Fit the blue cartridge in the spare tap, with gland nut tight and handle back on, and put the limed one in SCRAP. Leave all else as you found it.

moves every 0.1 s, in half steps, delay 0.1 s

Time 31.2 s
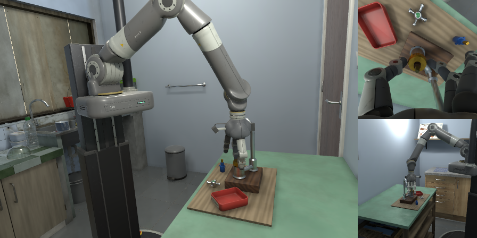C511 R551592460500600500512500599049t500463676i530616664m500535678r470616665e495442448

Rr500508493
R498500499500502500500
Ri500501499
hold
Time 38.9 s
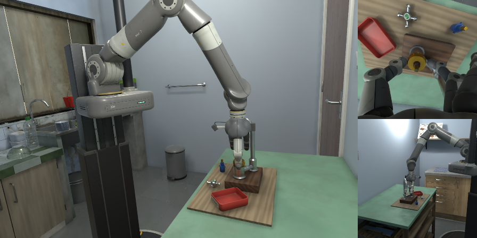C511 R551591460500600500530500595049t500463676i530623658m500535678r470621660e496441450

Rt500502500i500501499m500498500r500503497
Rt500504500m500496500r500503497
R498500499500498500500t500504500m500496500
Rt500506499i500499502m500490498r500503497
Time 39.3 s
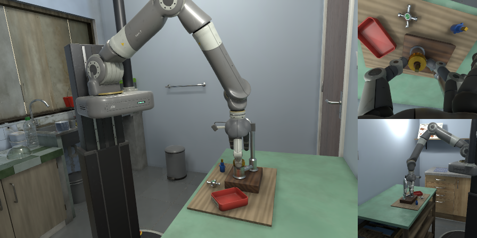C511 R551591460500600500529500596045t500465676i530624657m500533678r470621661e496441450

R500498500500496500500t500518495i500496503m500472491r500500499
R500500500500462500500t500528490i500493506m500457481r500497503
R500500497500418500500t500526491i500492506m500461483r500494505
R500498497500398500500t500521493i500492506m500468487r500494505
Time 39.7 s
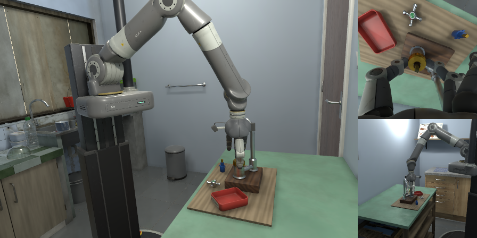C511 R551591460500600500507500600039t500467675i530619661m500529677r470617664e495441449

R498498499500394500500t500517495i500492506m500474491r500493505
R500498500500394500500t500513496i500492505m500478493
R500498500500398500500t500511497i500492505m500482494r500496503
R500498500500400500500t500510497i500492505m500484495r500496503
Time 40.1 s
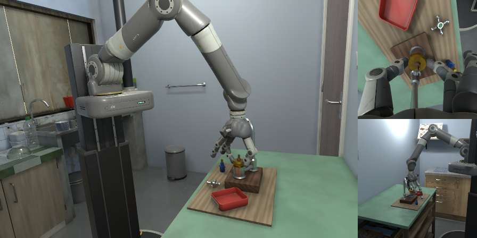C511 R550591460500600500432500573040t500467675i530609668m500530678r470610669e493444441

R500500500500398500500i500492505r500497502e489518466
R499500502500398500500t500511497i500492504m500483495r500499500e478534441
R499500502500398500500t500512497i500491504m500481494e470554422
R500498500501424498500t500513497r500499500e473550437
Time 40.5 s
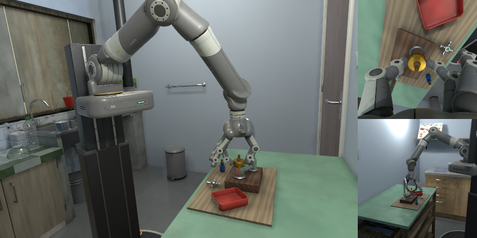C511 R550591460500600500400500503040t500466675i530600674m500530678r470606671e490449432

R500498500501466498500i500496502r500495503
R499500502500492500500r500494503
hold
Rm500482494r500496502
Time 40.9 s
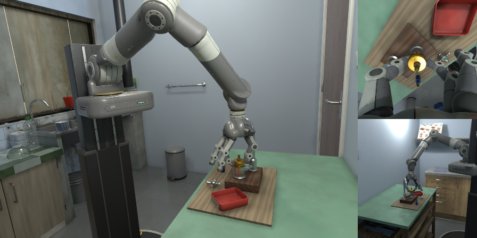C511 R551591460500600500403500477040t500467675i530595676m500530678r470601674e486456424

Rt500506499m500491498r500500501
Rt500501500m500499500r500502499
R499500502500524500500t500499500m500501500e506484515
R499500502500566500500t500497500m500502500e521458550
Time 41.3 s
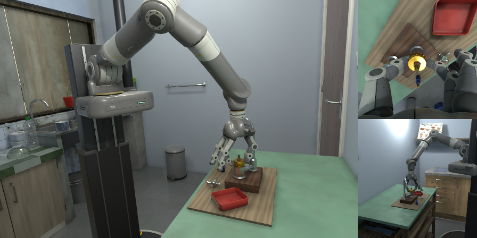C511 R551591460500600500402500480042t500466676i530594676m500531678r470601674e486456424

R498500499500594500500m500503500e530442578
R501498498500602500500m500502500e523452570
R501498498500602500500t500499500
R500498497500602500500i500513494m500501500r500510494
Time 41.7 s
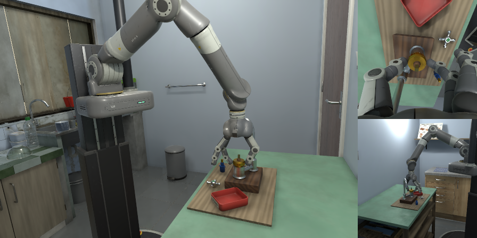C511 R551591460501600500413500549047t500463676i530594676m500534678r470602673e492446437

R498500499500602500500i500517491m500502500r500515490
R499500502499604502500i500517490r500514490
R499500502499606502500i500515489m500501500r500511492
R500498500500606500500i500513491r500508494
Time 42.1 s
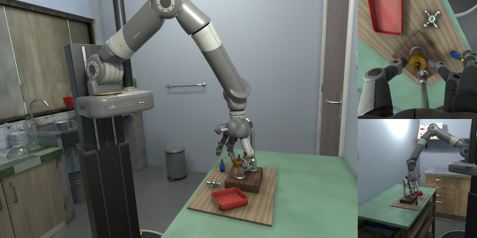C511 R550591460500600499476501597049t500463676i530612667m500535678r470616664e494442444

R500498500501592498500i500509493r500506495
R500500500500550500500i500505496
Ri500503498r500502498
R500500500500500500500
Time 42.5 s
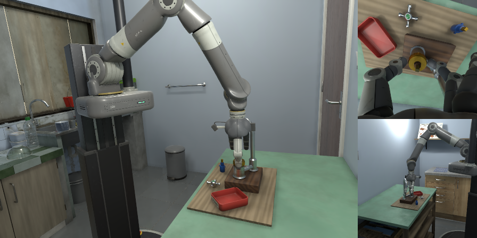C511 R551591460500600499529501596049t500463676i530623658m500535678r470623658e496440450

Rr500501499
Ri500501499
Rt500505500i500502498m500495500
Ri500502498
Rt500502500m500497500
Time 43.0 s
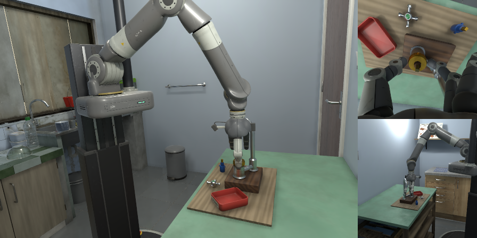C511 R551591460500600500529500596048t500463676i530623659m500534678r470624657e496440451

R498500499500498500500t500511497i500499500m500482495r500496503
R498500499500484500500t500522493i500496503m500466487r500493506
R498500499500444500500t500525491i500493505m500462484r500492506
R498498499500408500500t500523492i500494505m500466486r500492506
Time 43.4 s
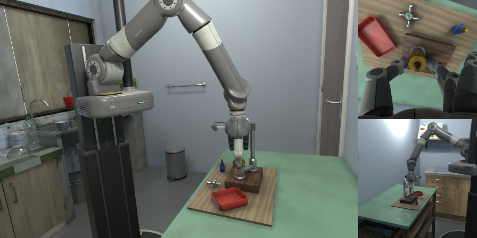C511 R551591460500600500524500597040t500467675i530618663m500530678r470621660e495441450

R498498499500396500500t500519494i500496503m500471490r500492506
R498498499500396500500t500517496i500498501m500475492r500492505
R498498499500396500500t500515496i500498501m500477493r500492505
R498498499500398500500t500514496i500497502m500479493r500492505
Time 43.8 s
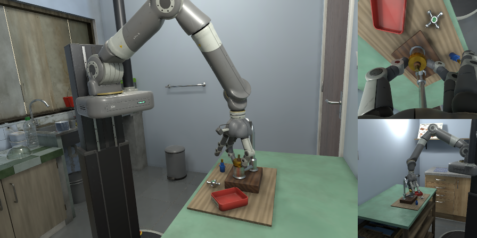C511 R551591460500600500450500587039t500467675i530610669m500530677r470611667e493443442

R498498499498400499500t500513496i500495503m500481494r500492505
R497498500498400499500t500512497m500483495r500492505e485524457
R497498500500398500500t500511497r500491504e476546431
R498498499500404500500t500512497i500497501e471558425
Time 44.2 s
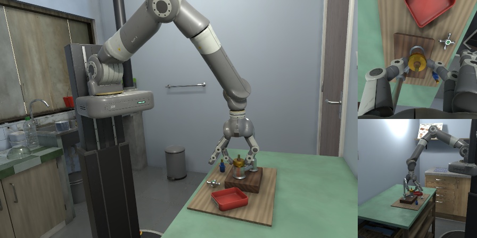C511 R551591460500600500403500525040t500467676i530605672m500530678r470601673e490448434

R500498500500440500500i500497501r500496502e481540451
R500498500500480500500i500497502
Ri500495502
hold
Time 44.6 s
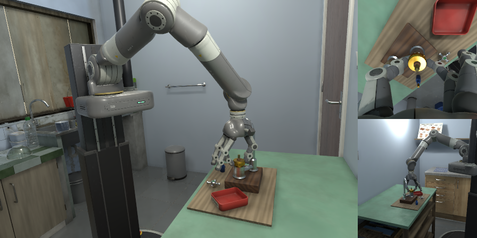C511 R551591460500600500402500478040t500467676i530601673m500530678r470595676e487456424

hold
Ri500497501m500484496
Rt500506499i500499500m500491498
Rt500501500i500501500m500499500
R498500499500520500500t500499500m500501500e504486514
R497500500500562500500t500497500m500502500e518460548
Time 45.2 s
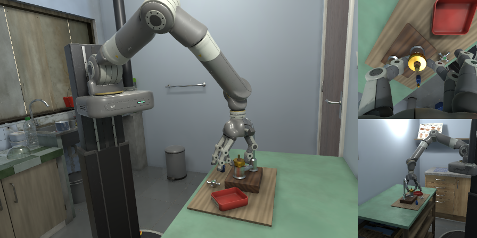C511 R551591460500600500402500479042t500466676i530596676m500531678r470595676e487456424

R499500502500592500500t500497500m500503500e528442577
R502498501500600500500e525450571
R500498500500600500500
R500500497500602500500i500512493r500514493
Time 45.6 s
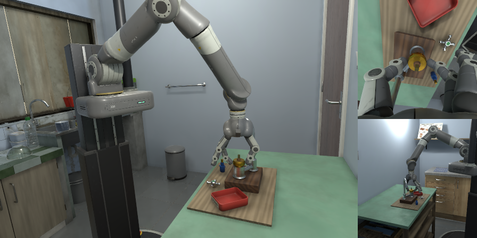C511 R551591460500600500408500539048t500463676i530597675m500534678r470595676e491446437

R498500499500602500500i500517490m500501500r500517491
R499498502500602500500i500518489r500521487
R499498502500604500500i500515489r500516488
R498500499500606500500i500511491r500510492
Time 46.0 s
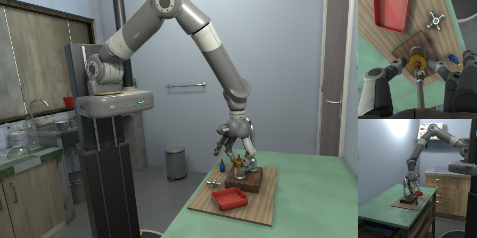C511 R551591460500600500463500593049t500463676i530613666m500535678r470612667e494442444

R500500500500596500500r500505496
R500500500500556500500r500505496
R500500500i500502498r500505496
Rr500503497
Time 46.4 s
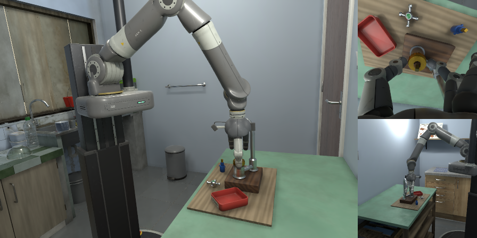C511 R551591460500600500528500596049t500463676i530623658m500535678r470621660e495440450

hold
Rt500505500m500495500
Rt500506499i500499501m500492498r500499500
Rt500518495i500495504m500474492r500495505
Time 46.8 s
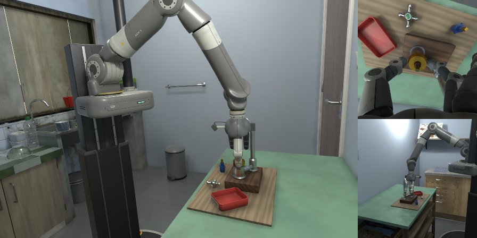C511 R551591460500600500528500596048t500463676i530624657m500534678r470624657e495440450

Rt500505499i500500501m500492498r500501500
R500500500500488500500t500514496i500495504m500479494r500496503
R500498500500448500500t500522493i500493506m500467488r500494505
R500498500500410500500t500521493m500468488r500492507
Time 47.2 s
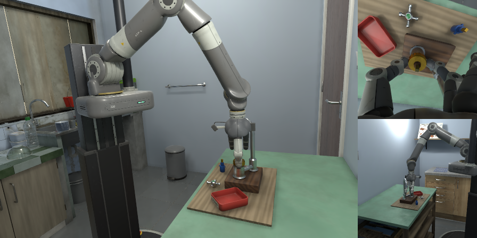C511 R551591460500600500525500597041t500467676i530622659m500531677r470622660e495440450

R498498499500396500500t500520494i500492506m500470490r500494504
R498498499500394500500t500518495i500492506m500474491r500495503
R500498500500396500500t500516495i500492505m500476492r500495503
R500498500500398500500t500514496i500492505m500479494r500492505
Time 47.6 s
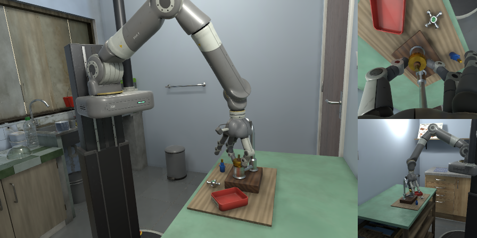C511 R551591460500600500451500587040t500467675i530612667m500530677r470610668e493443442

R500498500500400500500t500513496i500492505m500480494r500492505
R499500502500400500500t500512497i500492505m500481495r500493504e486524460
R499500502500400500500i500494503m500482495e476542434
R497500500500402500500i500497501r500497501e470556422
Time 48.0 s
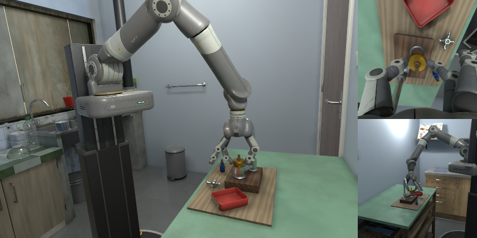C511 R551591460500600500404500527040t500467675i530602673m500530678r470602673e491447434

R500500500501434498500i500498501r500497501e479542447
R500500500501476498500t500512497i500497501m500483495r500497501
R499500502r500496502
hold
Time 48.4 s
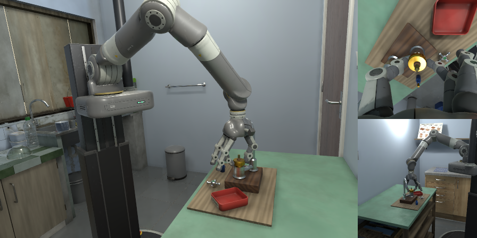C511 R551591460500600500402500478040t500467676i530598675m500530678r470598675e487456424

Rt500510498i500498501m500486497
Rt500504499i500500501m500494499r500501500
R499500502500504500500t500499500i500501500m500501500r500502499
R499500502500536500500t500498500m500502500e510478526
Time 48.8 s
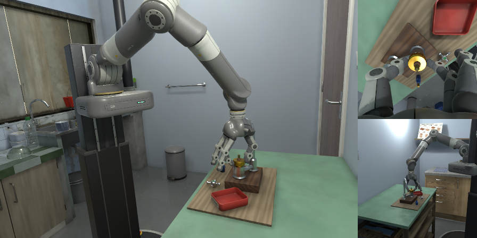C511 R551591460500600500402500478041t500466676i530596676m500531678r470596676e486455424

R499500502500578500500t500497500m500503500e524450563
R500498500499598502500e530442581
R501498498500602500500
R500498497500602500500t500499500
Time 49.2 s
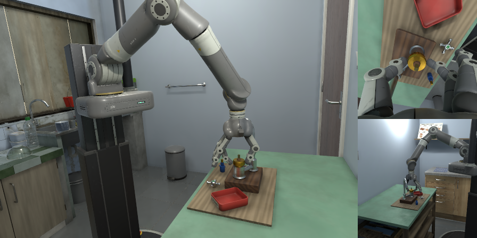C511 R550591460500600500404500528047t500463676i530596676m500534678r470597675e491447435

R498500496500600500500i500513493m500501500r500512493
R500500500500602500500i500516490r500517490
R500500503500604500500i500516490m500501500r500519488
R500498500500606500500i500514490r500515489
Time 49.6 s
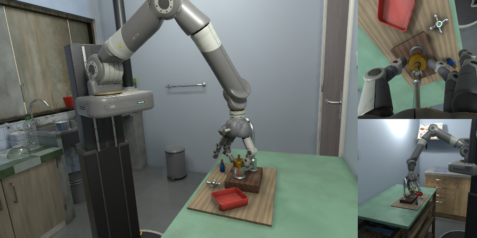C511 R550591460500600500453500588049t500463676i530606671m500535678r470607670e493443442

R498500499499606502500i500512490r500510492e512486543
R500500500500580500500i500509493r500507494
R500498503500536500500
R498498499500508500500
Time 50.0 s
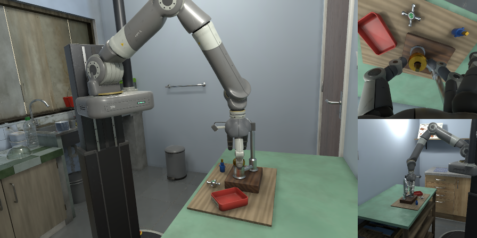C511 R551591460500600500526500597049t500462676i530622659m500535678r470622659e495440450

hold
hold
Rt500501500m500499500
R500502500t500510498i500499501m500485496r500497502
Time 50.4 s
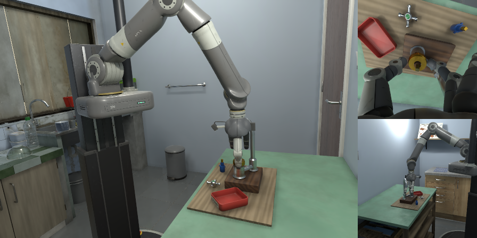C511 R551591460500600500529500596049t500462676i530624657m500535678r470624657e495440450

R500502500500498500500t500503500i500500499m500497500r500501500
R500500500500490500500t500509498i500499500m500487497r500499501
R498500499500452500500t500519494i500496503m500471489r500495504
R498500499500412500500t500528490i500495504m500458482r500492506
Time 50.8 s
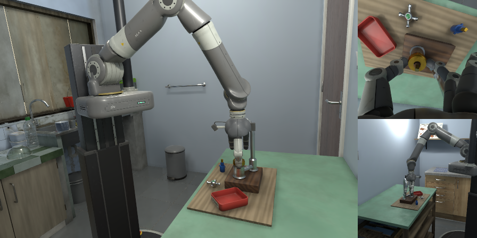C511 R551591460500600500526500597042t500466676i530621660m500531678r470623658e495440450

R498500499500396500500t500525491i500494504m500463484r500492506
R498498499500394500500t500524492i500495504m500464486r500492506
R500498500500396500500t500522493i500497502m500467487r500492505
R500500500500398500500t500521494m500469489r500492505
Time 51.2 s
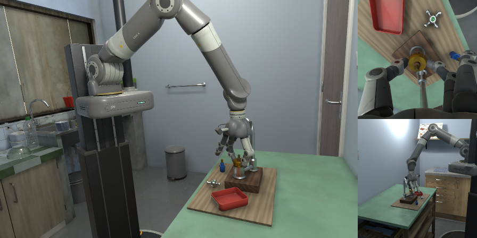C511 R551591460500600500453500588039t500467675i530609669m500530677r470614665e493443442

R500498500500400500500t500520494i500499500m500470489r500492505
R500500500500400500500t500519494i500501499m500471490r500492504e487520462
R500500500500398500500m500472490r500492504e479540437
R500500500500400500500t500518495r500493504e470556422
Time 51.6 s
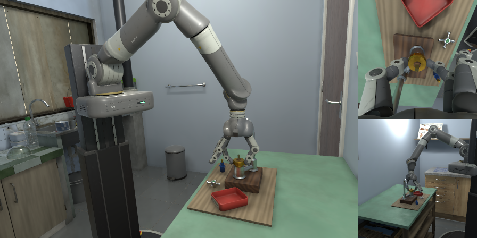C511 R551591460500600500404500529040t500467675i530603673m500530677r470604671e491447435

R500500500501432498500e476544444
R500500500501474498500m500473491r500495503
hold
R500500500500500500500
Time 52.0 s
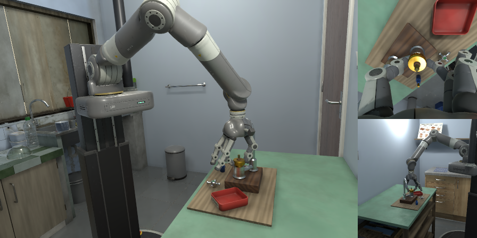C511 R551591460500600501402500478040t500467675i530603673m500530677r470597675e486456424

hold
Rt500516496i500506496m500476493
Rt500507498i500502499m500489497
Rt500499500i500501500m500500501
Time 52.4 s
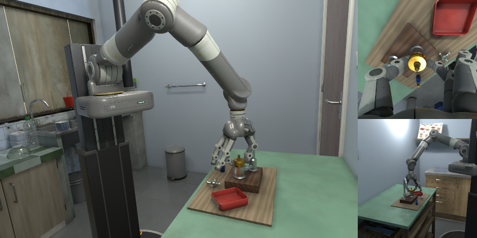C511 R551591460500600500402500478040t500467675i530604673m500530677r470595676e486456424

R500500500500502500500t500498500m500501500
R500500500500504500500t500497500m500502500
R499500502500532500500i500499501m500502499e508478522
R499500502500574500500t500498500i500501499m500502500r500504498e523452557
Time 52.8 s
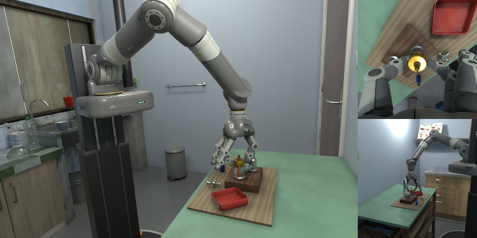C511 R551591460500600501401500483045t500464675i530604673m500533678r470595676e486455424

R499500502500596500500i500502499m500502500e530444578
R501498498500600500500i500502499
R501498498500602500500i500502499
R500498497499602502500i500509494m500501500r500512493e511482537
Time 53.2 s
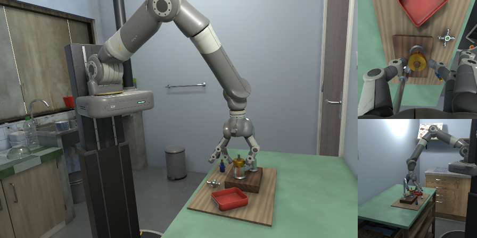C511 R551591460501600500415500553048t500463675i530606672m500534678r470598674e491446437

R500500500499600502500i500508494r500516490
R500500503500602500500t500499500i500513490r500516490
R498500499500606500500r500512492
R498498499500606500500m500501501r500509493
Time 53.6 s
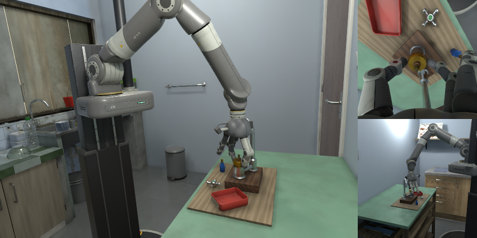C511 R551591460500600500480500598049t500463675i530614666m500535678r470615664e494442444

R500498500500584500500i500505496r500507494
R499500502500542500500i500505496r500505496
Ri500505496
Ri500505495r500502499
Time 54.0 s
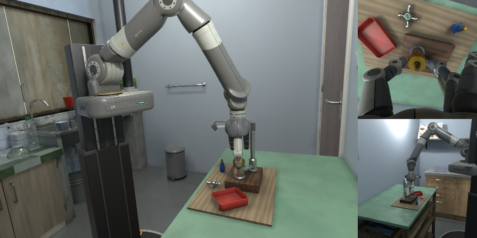C511 R551591460500600500530500595051t500462675i530620661m500536678r470624658e495440450

hold
R500500500t500504501m500494500
hold
R498500499500498500500t500504500
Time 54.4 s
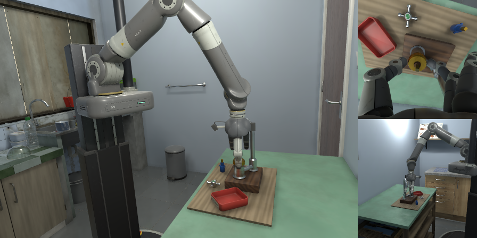C511 R551591460500600500529500596047t500464676i530620661m500533678r470624658e495440450

Rm500495498r500501499
R498498499500478500500t500508498i500502498m500485496r500498501
R498498499500434500500t500514496i500498501m500476492r500494505
R498498499500404500500t500516495i500495504m500474491r500492506
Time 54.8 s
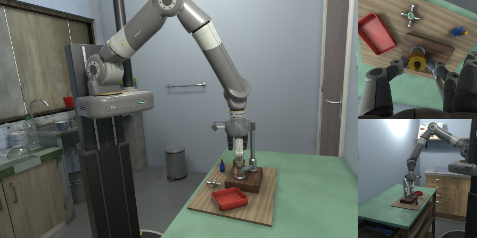C511 R551591460500600500514500599041t500466676i530618663m500531678r470620661e495440449

R498498499500394500500i500495504m500475492r500493505
R500498500500394500500t500514496i500496503m500478493r500495503
R500498500500398500500t500512497i500497502m500479494r500499501
R500498500498398499500t500511497m500481494
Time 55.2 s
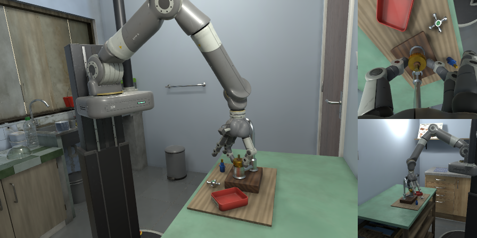C511 R551591460500600500438500579040t500467675i530611668m500530678r470606672e493444442

R500498500498398499500i500498501m500482495r500503498
R498498499500400500500t500510497i500498501m500483495e483528451
R498500499500400500500i500497502e473550425
R500498500500408500500i500496502r500501499e471556425
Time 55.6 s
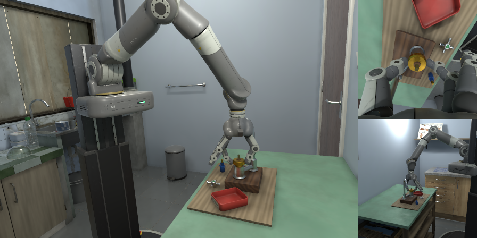C511 R550591460500600500401500511041t500466675i530607670m500530678r470607671e490448433

R500498500500446500500t500512497m500482495
Rt500513497m500481494
Ri500496502
hold
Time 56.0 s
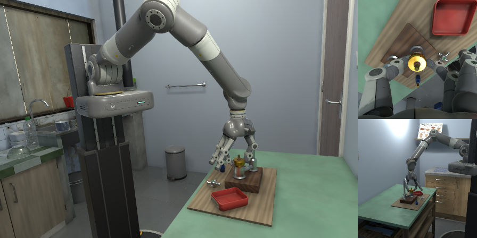C511 R551591460500600500403500477040t500466675i530603673m500530678r470603673e487455424

Rt500509498m500486496r500503498
Rt500503499i500501499m500496499r500501499
R500498500501510498500t500499500i500503498m500501500r500501500
R500500500500548500500t500498500m500502500e512470533
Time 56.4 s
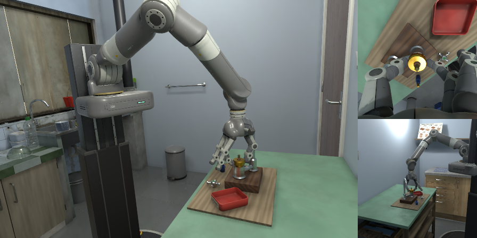C511 R551591460500600500402500479042t500466676i530601674m500531678r470601675e487455424

R497500500500586500500t500497500m500503500e528444571
R499498502500602500500i500501500e527444578
R500498500500602500500t500498500i500503499m500502500r500502499
R500498497500602500500i500504498r500503498
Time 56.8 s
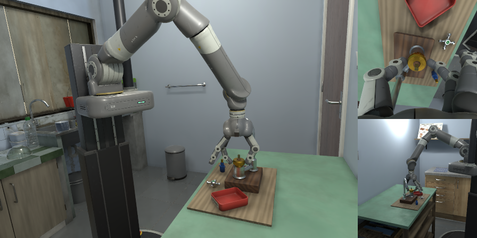C511 R550591460500600500409500542048t500463676i530604672m500534678r470603673e491446436

R500500497500602500500t500499500i500511493m500501500r500512492
R500500500500602500500i500512491r500513491
R500498500500604500500i500511492r500510493
R500500500500606500500i500509492r500511491
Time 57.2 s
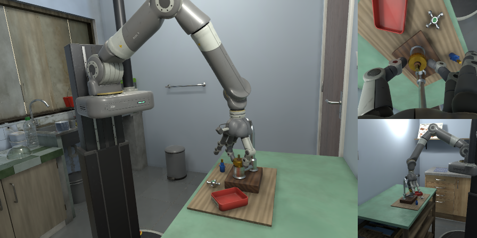C511 R551591460501600500468500595050t500462676i530615665m500535678r470614666e493443443

R500500500500602500500i500510492r500507494
R499500502500568500500i500505496
R499500502500526500500i500505496r500505496
R498500499
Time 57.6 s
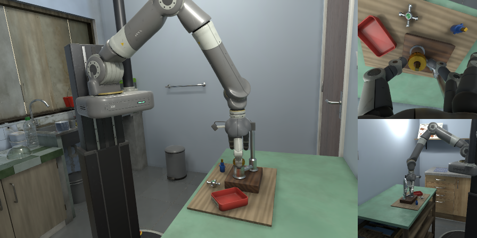C511 R551591460500600500529500596050t500462676i530623659m500535678r470620661e495440450

Rr500504496
Rt500502500m500497500
R498498499t500505500m500495500
hold
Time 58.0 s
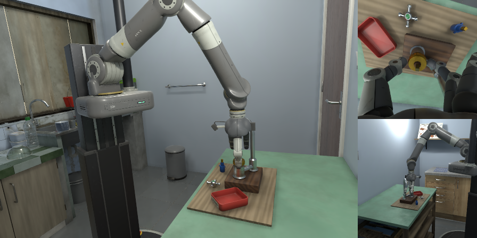C511 R551591460500600500529500596048t500463676i530623659m500534678r470624657e495440450

R498496499500498500500t500501500m500499500
R500496500500496500500t500505499i500501499m500489497r500498502
R500498500500466500500t500515496i500497502m500473491r500494505
R498498499500430500500t500525491i500494505m500460483r500493506
